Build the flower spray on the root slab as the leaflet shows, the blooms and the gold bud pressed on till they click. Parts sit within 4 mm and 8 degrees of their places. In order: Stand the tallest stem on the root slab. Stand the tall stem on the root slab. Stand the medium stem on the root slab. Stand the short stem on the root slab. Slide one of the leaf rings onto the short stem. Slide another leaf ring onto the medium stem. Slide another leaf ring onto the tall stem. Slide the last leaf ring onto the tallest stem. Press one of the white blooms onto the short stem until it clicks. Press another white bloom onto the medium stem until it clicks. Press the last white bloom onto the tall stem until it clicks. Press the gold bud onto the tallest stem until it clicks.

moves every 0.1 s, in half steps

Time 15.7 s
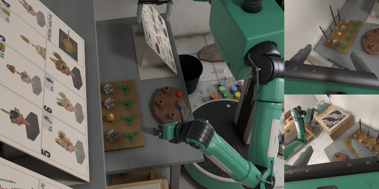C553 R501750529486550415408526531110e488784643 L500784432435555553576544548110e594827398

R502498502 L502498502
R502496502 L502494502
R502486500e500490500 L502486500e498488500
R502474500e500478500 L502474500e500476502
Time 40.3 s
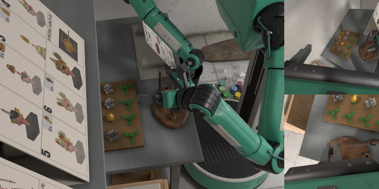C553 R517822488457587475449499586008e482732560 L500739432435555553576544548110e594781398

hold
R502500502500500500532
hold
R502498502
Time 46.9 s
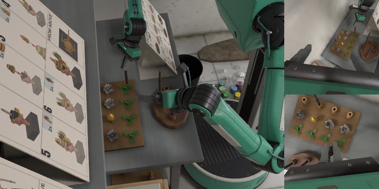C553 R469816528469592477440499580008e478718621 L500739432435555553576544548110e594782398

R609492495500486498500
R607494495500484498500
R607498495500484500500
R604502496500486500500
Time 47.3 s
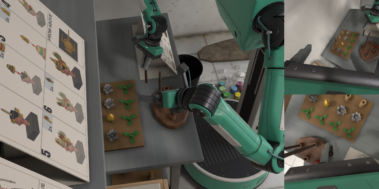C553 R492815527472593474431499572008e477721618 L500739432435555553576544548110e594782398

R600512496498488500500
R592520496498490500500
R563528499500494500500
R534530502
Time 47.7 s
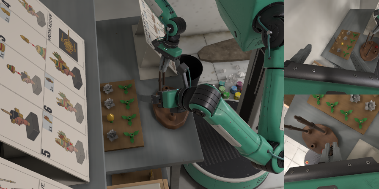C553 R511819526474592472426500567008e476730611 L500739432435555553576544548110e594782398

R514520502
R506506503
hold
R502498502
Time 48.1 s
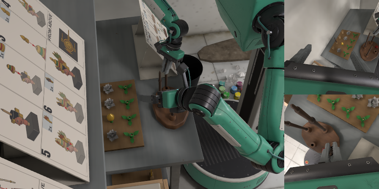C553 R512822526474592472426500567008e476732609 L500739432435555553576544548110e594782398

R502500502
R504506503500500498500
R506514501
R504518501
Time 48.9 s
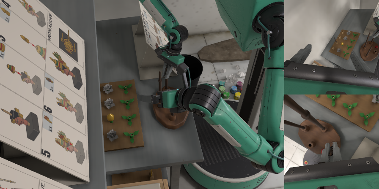C553 R513830526475593472426500567008e477738608 L500739432435555553576544548110e594782398

R501522504
R502512502
hold
R502502502
hold
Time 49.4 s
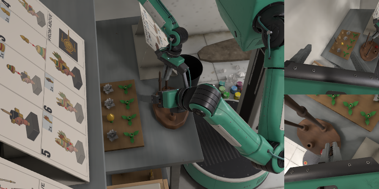C553 R513832526475593472426500567008e477740608 L500739432435555553576544548110e594782398

R502502502500500500532
R502500502
R502498502
hold
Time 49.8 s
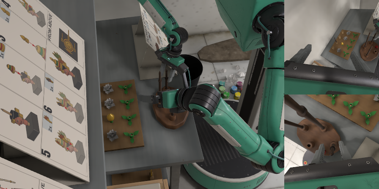C553 R513832526475593472426500567040e477740608 L500739432435555553576544548110e594782398

hold
hold
hold
hold
hold
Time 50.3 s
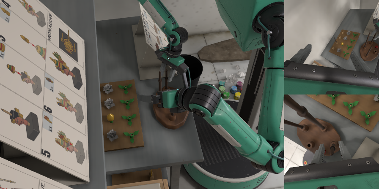C553 R513832526475593472426500567040e477740608 L500739432435555553576544548110e594782398

R505474507
R506448509
R497424508498502502500
R480412500498504502500
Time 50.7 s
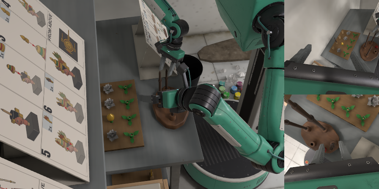C553 R512820527474592472427500568040e476733610 L500739432435555553576544548110e594782398

R453418488498506502500
R431436475497506504500
R417458467497506504500
R407476461498506502500
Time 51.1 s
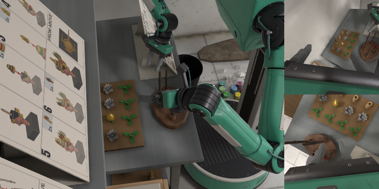C553 R496808521471591471430500571040e476720613 L500739432435555553576544548110e594782398

R404492458498506502500
R404500458497506504500
R406510459497506504500
R408518459497506504500e495508469
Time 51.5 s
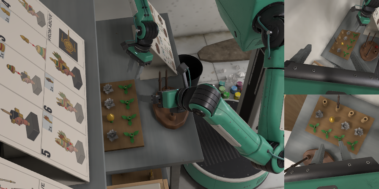C553 R475809511468591472433500574040e476718609 L500739432435555553576544548110e594782398

R410526459497506504500e495514460
R411530462497506504500 Le496500501
R413534462497506504500
R413542462497506504500
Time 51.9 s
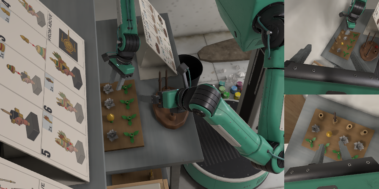C553 R455816501465589472437500577040e475722601 L500739432435555553576544548110e594782398

R414542460495506505500
R419548463
R425552466497504504500e506544442
R432552470497504504500
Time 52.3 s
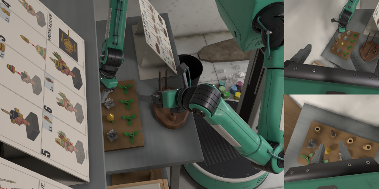C553 R437827493463588471440500580040e475731589 L500739432435555553576544548110e594782398

R453544479
R472534489500502502500
R489518496
hold
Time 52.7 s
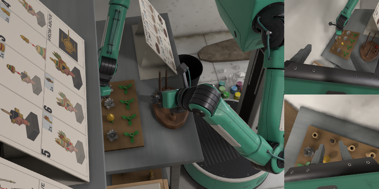C553 R431833490462588472440500580040e477737583 L500739432435555553576544548110e594782398

hold
hold
R494518497500500500495
R485538491500500500486
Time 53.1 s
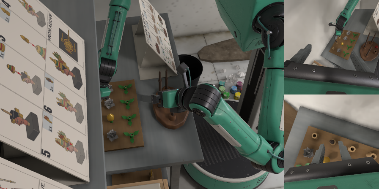C553 R430836489462588472440500580028e477739582 L500739432435555553576544548110e594782398

R482548487
R480548486
R484542489
R489530492
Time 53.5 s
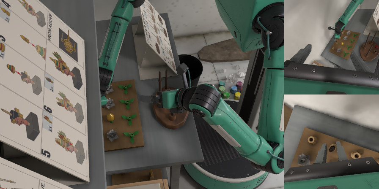C553 R426846486462588472440500580026e481748574 L500739432435555553576544548110e594782398

R496514497
hold
hold
R502498502500500500474
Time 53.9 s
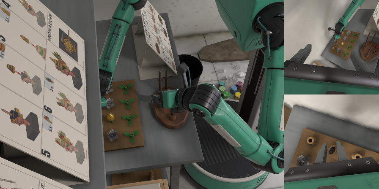C553 R425848485462588471440500580026e482750573 L500739432435555553576544548110e594782398

hold
hold
hold
hold
hold
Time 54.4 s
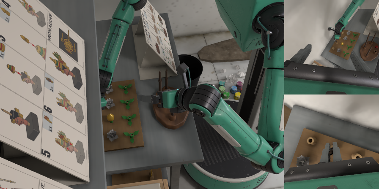C553 R425848485462588472440500580008e482750573 L500739432435555553576544548110e594782398

R504476503
R504456503e489468506
R506442501500498500500
R516440501500496500500
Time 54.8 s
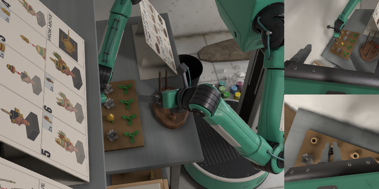C553 R426839485462588471440500580008e480744575 L500739432435555553576544548110e594782398

R541434497500494500500
R566434496500490500500
R580434496500488500500
R587436499500488498500e491446527
